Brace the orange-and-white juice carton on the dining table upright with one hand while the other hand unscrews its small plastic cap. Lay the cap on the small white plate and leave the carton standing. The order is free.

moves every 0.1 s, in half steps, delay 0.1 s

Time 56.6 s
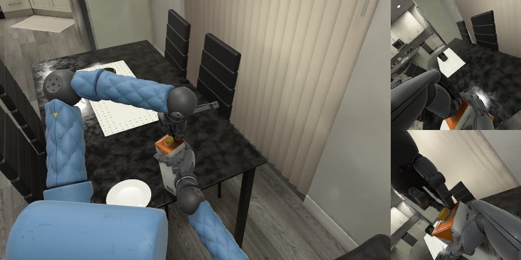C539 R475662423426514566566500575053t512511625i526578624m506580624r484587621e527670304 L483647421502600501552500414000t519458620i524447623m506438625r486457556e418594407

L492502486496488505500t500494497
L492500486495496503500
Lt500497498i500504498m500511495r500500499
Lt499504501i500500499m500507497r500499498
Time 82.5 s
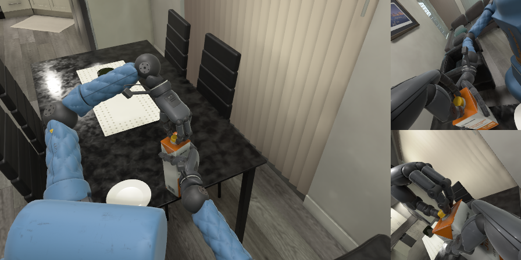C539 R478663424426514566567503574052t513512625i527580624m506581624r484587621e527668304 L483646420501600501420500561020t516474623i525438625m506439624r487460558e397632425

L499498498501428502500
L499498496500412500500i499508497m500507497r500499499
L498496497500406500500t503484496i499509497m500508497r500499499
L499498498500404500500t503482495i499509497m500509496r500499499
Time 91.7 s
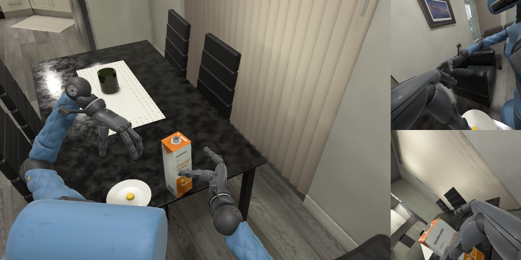C539 R498661406426514566567503574096t517488622i529604624m506606624r482606621e546666286 L440651412510592463403517515096t517511622i529395624m506395625r487459566e372671411

L497444507482470503500
L506454513482468503500
L521472520482468503500
L537488528482468503500
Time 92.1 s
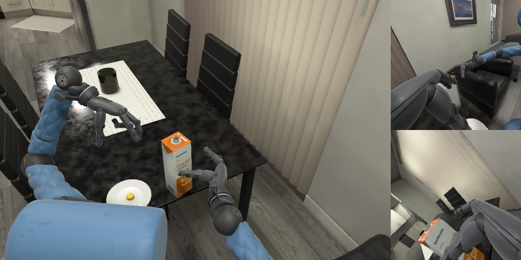C539 R498661406426514566567503574096t517488622i529604624m506606624r482606621e546666286 L443642415518587454402515490096t517511622i529395624m506395625r487459566e374667413

L548502534481468501500
L554508538483470500500
L555510540484470501500
L555512537484468501500e500486503
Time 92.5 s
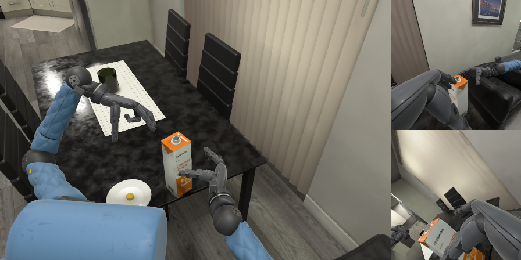C539 R498661406426514566567503574096t517488622i529604624m506606624r482606621e546666286 L455643424528580448407510465096t517511622i529395624m506395625r487459566e375666414

L557512533484468501500
L557512529484468501500
L556512524484470501500
L547510518486476500500
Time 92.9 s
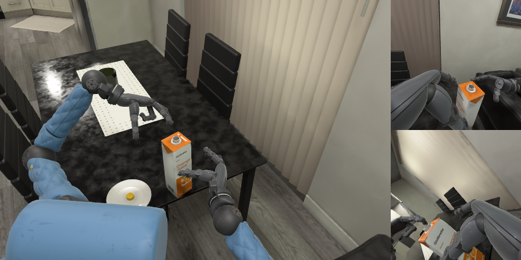C539 R498661406426514566567503574096t517488622i529604624m506606624r482606621e546666286 L468646431540574446417503444096t517511623i529395624m506395625r487459566e376663416

L535506508490482500500
L520504501496488501500
L509500499
hold
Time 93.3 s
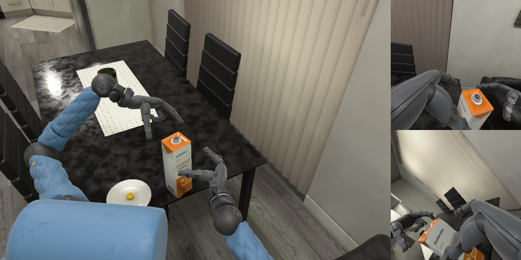C539 R498661406426514566567503574096t517488622i529604624m506606624r482606621e546666286 L473648433544571446423500436096t517511623i529395624m506395625r487459566e377662416

hold
L498496497
hold
hold
L499494496
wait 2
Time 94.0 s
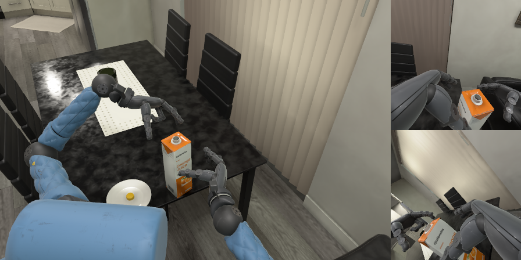C539 R498661406426514566567503574096t517488622i529604624m506606624r482606621e546666286 L473648433545571446423500436096t517511623i529395624m506395625r487459566e377662416

hold
L504504492t500496501i499508501m500504500
L510512483
L519522475500498500500t500496501m500504500
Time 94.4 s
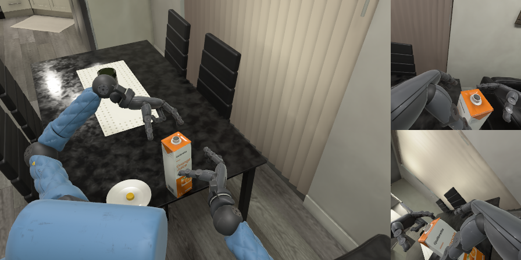C539 R498661406426514566567503574096t517488622i529604624m506606624r482606621e546666286 L474649431544571446423500436091t517508623i528402625m506398625r487459566e377662416

L526532467t500494500i500505500m500504500
L528538463i500505500m500504500
L526538464t500496500i500504500m500504500e488498494
L519530472t500495500i500504500m500505500e495496496
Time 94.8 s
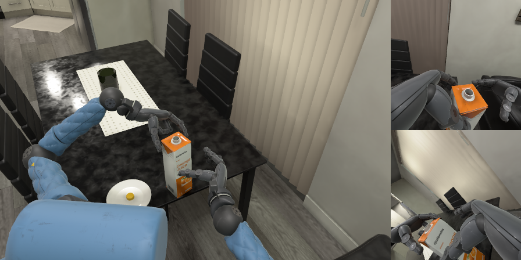C539 R498661406426514566567503574096t517488622i529604624m506606624r482606621e546666286 L480658424545571446424500436080t517502624i528408625m506403625r487459566e375663415

L511518480t500495500i500505500m500505500
L505504489t500495500m500505500
Lt500495500i500505500m500505500
Lt500495500i500505500m500505500
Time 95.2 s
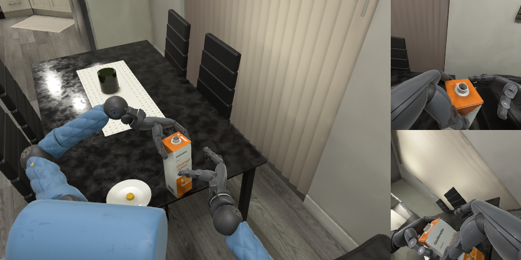C539 R498661406426514566567503574096t517488622i529604624m506606624r482606621e546666286 L482660422545571446424500436069t517496624i527413625m506409625r487459566e374663414

Lt500501500i500505500m500505500
Li500499500m500505500
Li500499500m500505500
Lm500505500
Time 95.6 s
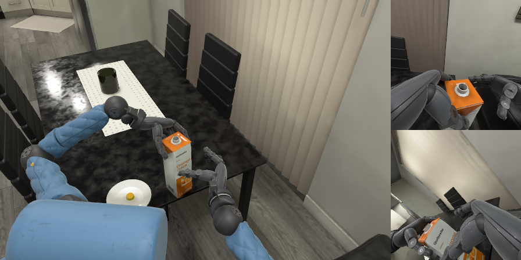C539 R498661406426514566567503574096t517488622i529604624m506606624r482606621e546666286 L482660422545571446424500436067t517497624i527414625m506414625r487459566e374663414

Lt500492500i500504500m500503499
Lt501475499i499512500m500510498r500500498
Lt502460494i499519498m500517496r500500497
Lt503458492i498521497m500520495
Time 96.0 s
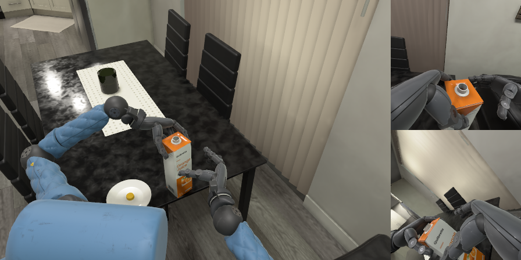C539 R498661406426514566567503574096t517488622i529604624m506606624r482606621e546666286 L482660422545571446423500436061t517493624i527416625m506416625r487459565e374663414

Lt503458490i498523496m500523494r500500497
Lt504458490i498523496m500523494r500500497
hold
Lr500500497
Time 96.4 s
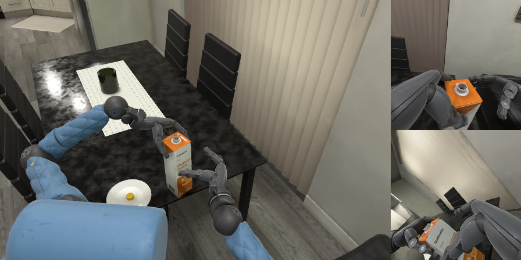C539 R498661406426514566567503574096t517488622i529604624m506606624r482606621e546666286 L482660422545571446424500436058t516491624i527417625m506417624r487459561e374663414

hold
L499490498
L499478498r500499498
L504466509500496500500
